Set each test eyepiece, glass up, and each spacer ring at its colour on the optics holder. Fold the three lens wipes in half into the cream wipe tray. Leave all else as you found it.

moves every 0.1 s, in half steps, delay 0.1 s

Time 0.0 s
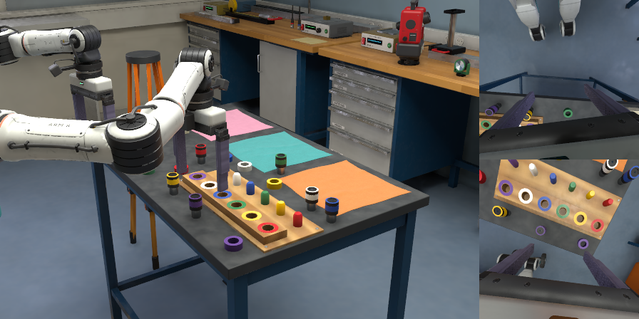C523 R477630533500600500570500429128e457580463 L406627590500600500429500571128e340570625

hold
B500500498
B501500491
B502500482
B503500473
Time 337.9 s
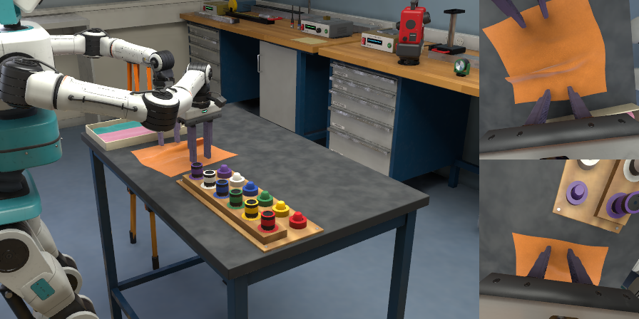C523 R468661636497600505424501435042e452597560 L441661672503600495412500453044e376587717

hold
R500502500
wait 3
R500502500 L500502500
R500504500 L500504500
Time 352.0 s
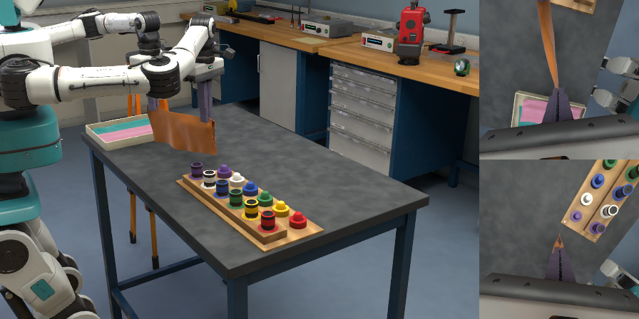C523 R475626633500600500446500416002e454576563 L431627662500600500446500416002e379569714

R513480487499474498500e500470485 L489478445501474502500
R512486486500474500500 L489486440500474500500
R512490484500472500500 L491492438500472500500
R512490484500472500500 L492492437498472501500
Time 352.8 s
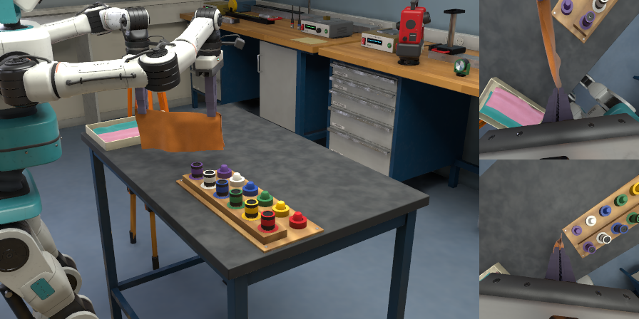C523 R479622627500600500484500401002e455572558 L428622635499600500484500401002e389564699

R502500493500486500500 L499500465500486500500
R501500496500490500500 L498500475499490498500
R501502496500494500500 L498500488497494499500
hold
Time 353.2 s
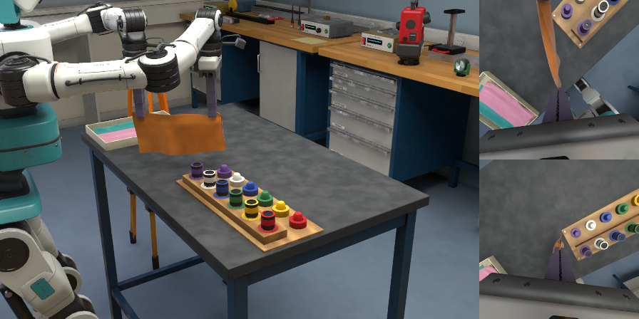C523 R480622625500600500492500400002e455572556 L428622629500600499492499400002e391563695

hold
hold
hold
B500500506
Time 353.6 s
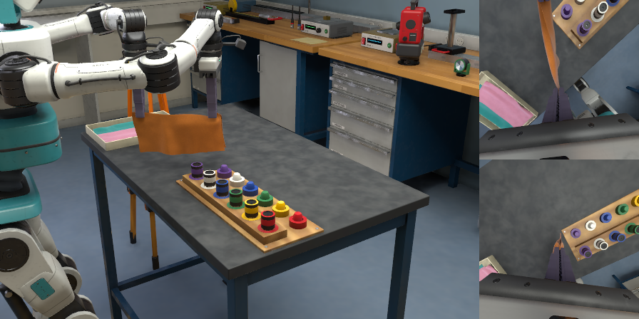C523 R480622625500600500492500400002e455572556 L428622629500600499492499400002e391563695

B500500517
B500500530
R499500504 B500500542
B500500553
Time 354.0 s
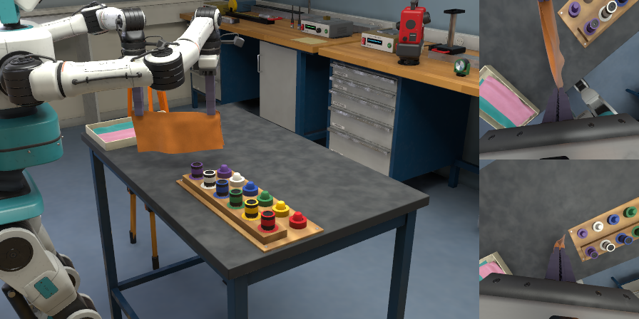C523 R477622637500600500500500400002e458572567 L425622637500600499501499400002e383563699

L499500503 B500500562
R501498502 B500500568
B500500572
B500500574
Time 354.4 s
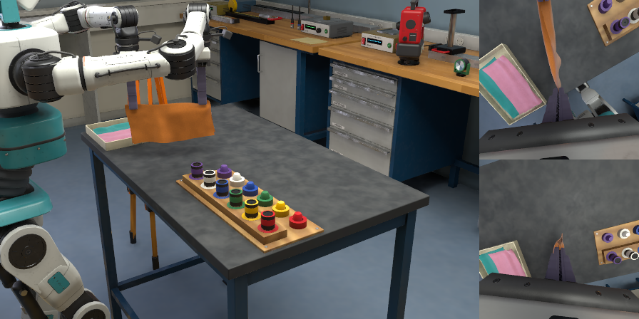C523 R467622665500600500521500402002e463572592 L416622654500600499521499402002e362563706

R500500500 B500500573
L500500500 B500500570
B500500565
B500500558
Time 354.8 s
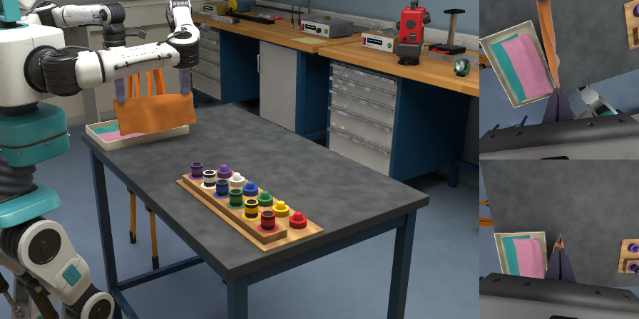C523 R450622691500600500542500409002e462572619 L403622669500600499542499409002e339563709

B500500548
R501500497 B500500537
B500500525
L501500497 B500500512
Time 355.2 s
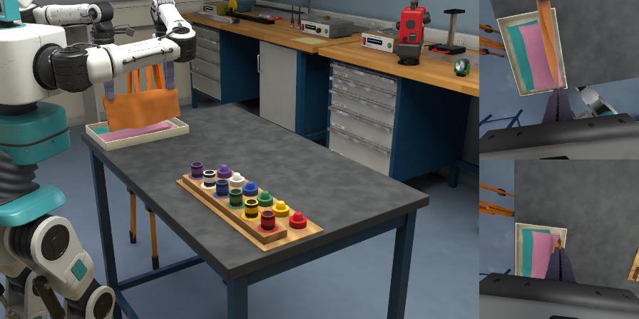C523 R439622704500600500552500415002e459572634 L394622677501600499552499415002e326563708

R504500499 L501500497501500502500
hold
hold
R498500501
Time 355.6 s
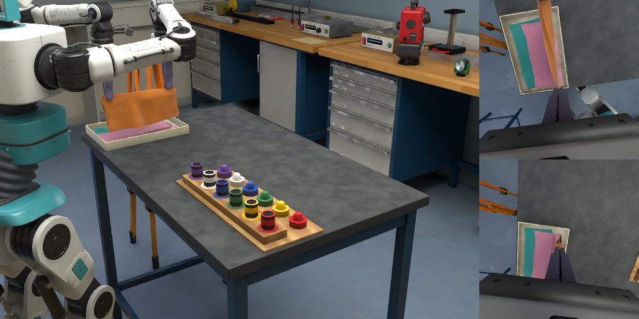C523 R439622704500600500552500415002e459572634 L394622676500600499553499415002e326563708

hold
hold
hold
hold
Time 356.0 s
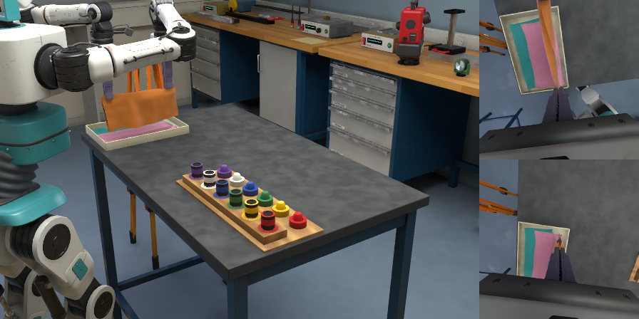C523 R439622704500600500552500415002e459572634 L394622677500600499553499415002e326563708

hold
hold
hold
hold
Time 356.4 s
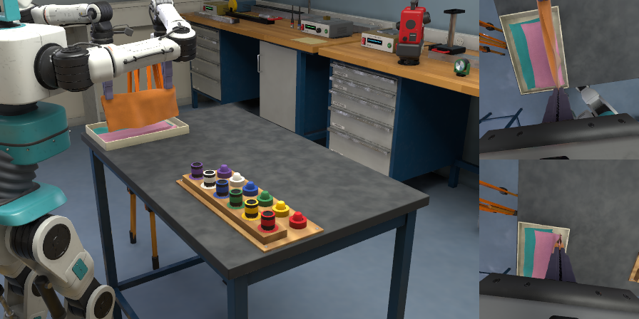C523 R438622704500600500553500415002e459572634 L394622677500600499553499415002e326563708

hold
hold
hold
hold
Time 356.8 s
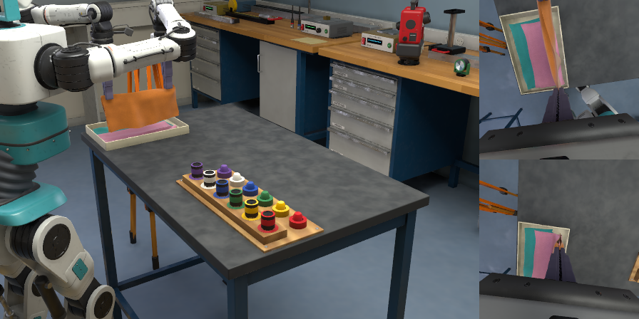C523 R438622704500600500553500415002e459572634 L394622677500600499553499415002e326563708

hold
hold
hold
hold
hold
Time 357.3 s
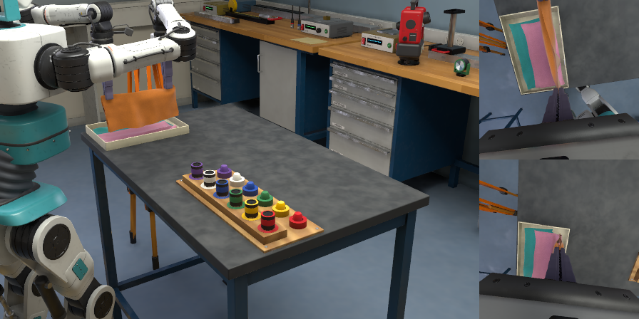C523 R438622704500600500553500415002e459572634 L394622677500600499553499415002e326563708

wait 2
R500506500 L500506500
R500514500 L501512502502500499500
R499522503 L499520503
R498524507 L497524505
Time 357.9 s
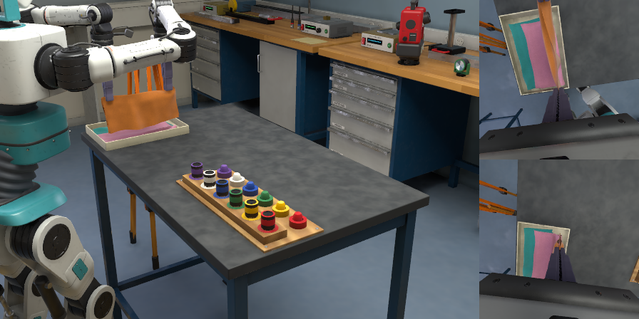C523 R438624704500600500552500415002e459573634 L394624677500600500553500415002e326564708

R497526509500498500500 L496526508
R495526510 L495526510
R492524515 L492524515
R488522521 L490522520
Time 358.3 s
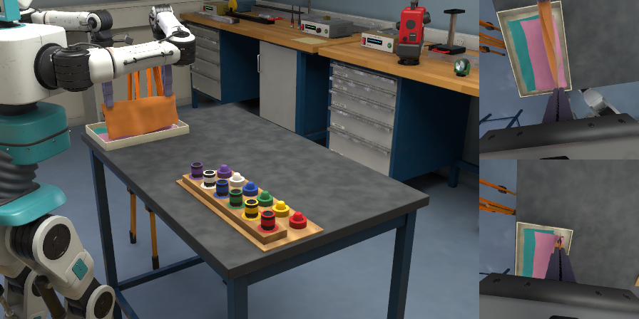C523 R437630707500600500553500415002e458576636 L393631679500600500553500415002e324567709

R486522523 L486520523500498500500
R487520525 L486520523
R486520523 L486520521
R486522521 L488522521
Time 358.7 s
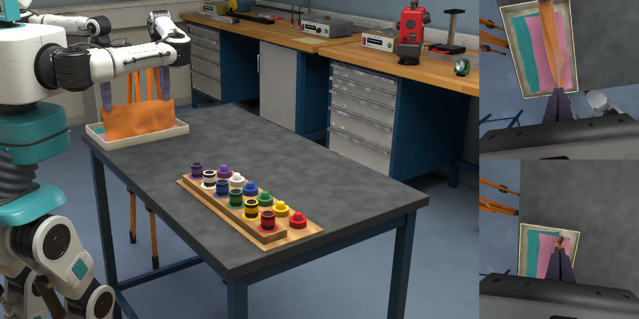C523 R434635712500600500553500415002e454577640 L390635684500600500553500415002e320570712

R488522521499500498500 L488522521497500499500
R490522520 L487522519
R489522518497500497500 L487522519497500499500
R489524518 L489522518497500497500
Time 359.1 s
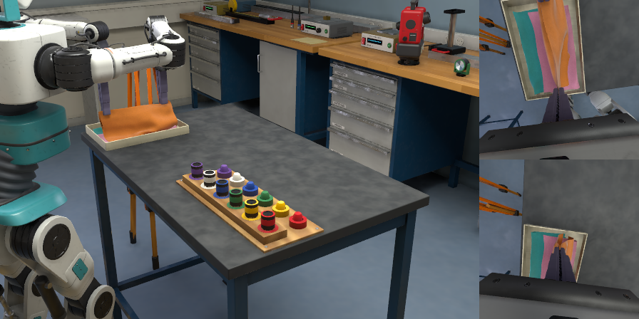C523 R431640716501600498553498415002e449579645 L387640689501600498553498415002e315573714

R488522521497498497500 L487524519495500497500
R488522521497498497500 L487524519495500497500
R488522521497500497500 L488522521
R490524520497500497500 L490522520497500499500
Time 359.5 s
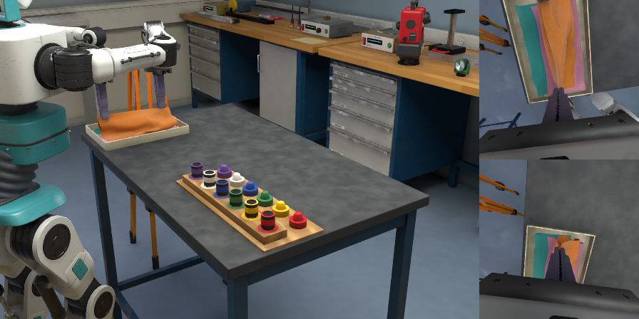C523 R429645721503600495553494416002e441581650 L384645693503600495553494416002e310577715

R489524518497500497500 L489524518495500497500
R487522519 L487524519
R488522521497500497500 L487522519497500499500
R490522520 L489522518497500497500
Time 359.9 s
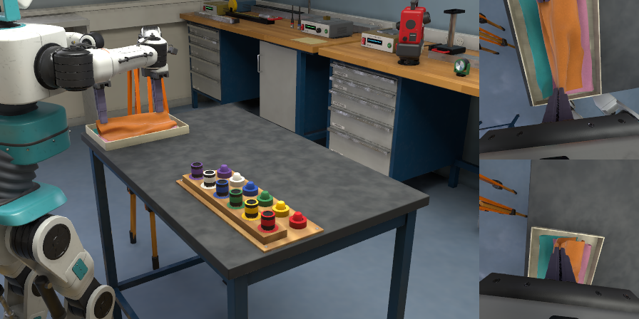C523 R426650725505600492553491416002e432582655 L382650697504600493553491416002e305580716

R490522520497500497500 L490522520497500497500
R491520518 L489520518497500499500
R492514513497500499500 L492514513497500499500
R495510510 L496508508
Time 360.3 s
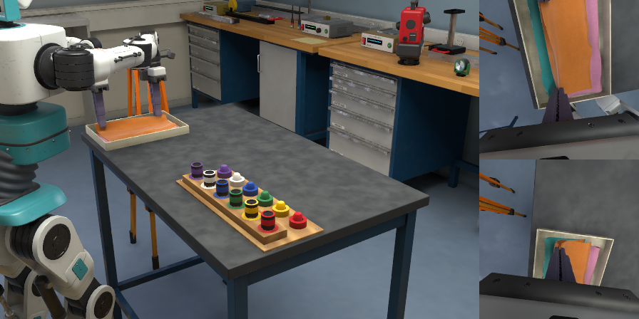C523 R424655728506599490553489416002e420583660 L380655701506599490553488416002e301583717

R497504505499500498500 L497504503
hold
hold
R499502503 L499502503
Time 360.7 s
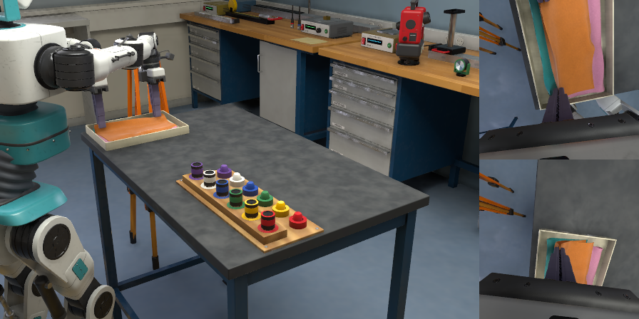C523 R423655729507599490553488416002e417583661 L379655701507599490553488416002e300583717

R497504505503500501500 L497504505501500502500
R496506508 L496506508
R496508508503500501500 L496506508503500501500
R494506508 L494506508
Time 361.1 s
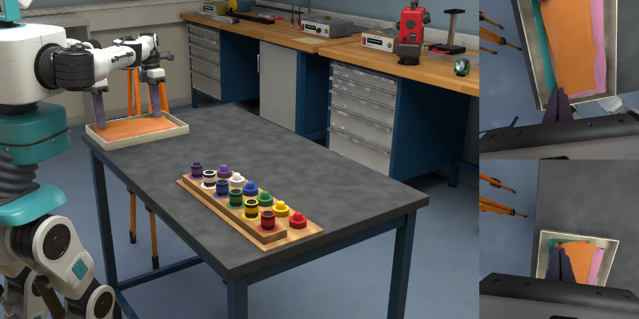C523 R423656730505599491553490416002e415584661 L378656703505599491553490416002e300583717

R496504508503498501500 L496506506503500501500
R496504506e482502504 L496504506
R497504505e476500504 L497502505
Re484498503
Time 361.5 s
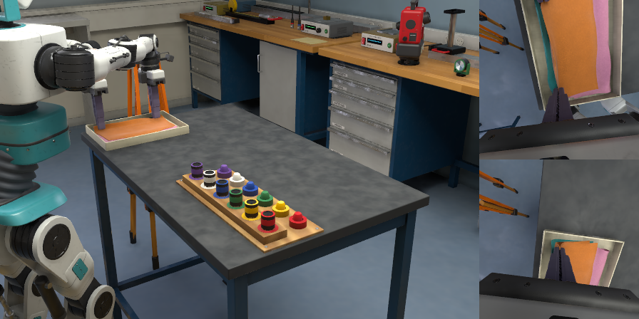C523 R422658731505600492553491416002e410584662 L378657704505600492553491416002e300584717

hold
R502500499500500500500
hold
hold
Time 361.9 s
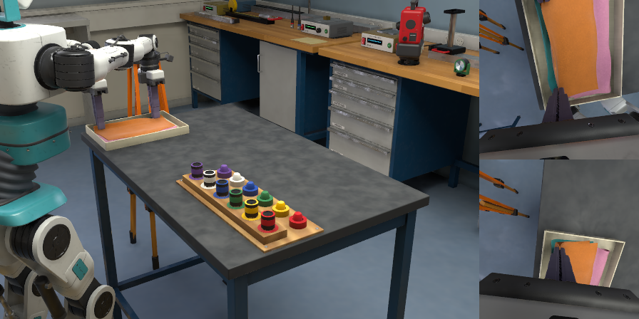C523 R422657732505600493553491416002e409584662 L378657704505600492553491416002e300584717

hold
R502494499e529496493 L501496496503500501500
R504488494501500502500e561498487 L504488492
R506480487503500503500 L507480489503500501500
R510474484 L510472484503500503500
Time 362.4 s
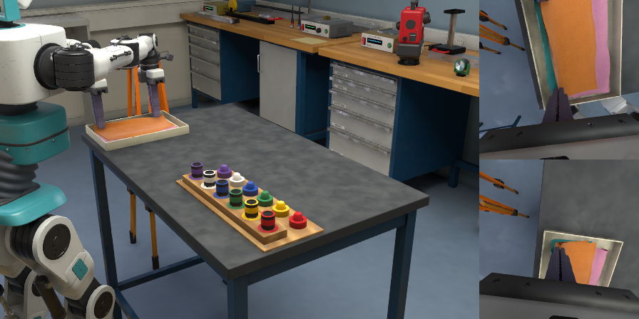C523 R422655731504600493553492416002e421583660 L378656703504600494553492416002e301582717

R513470481503500503500 L511468482503500503500
R512466479503500503500 L512468479503500503500
R514466477503500503500 L514468477503500503500
R515468474503500503500 L515470474503500503500
